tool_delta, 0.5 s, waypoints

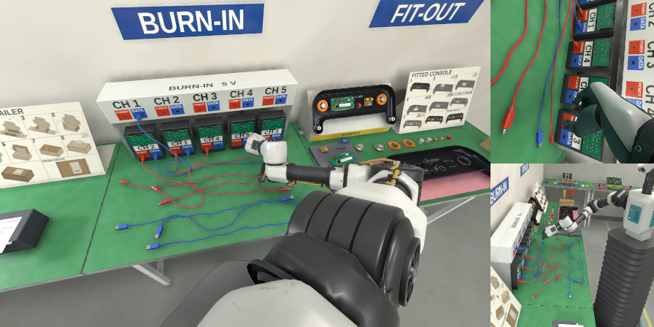R 70 597 583, 35 72 60, -88 4 47, 12, tips 15 28 125, 15 66 125, 6 44 74, -10 40 66, -21 39 60. Base. Head -49 49. Camera 688, 1 76 65, 100 -1 0

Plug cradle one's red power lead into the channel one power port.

R455466592515495521500t501500500i500500500m500500500r500500500l500500500 B500500500
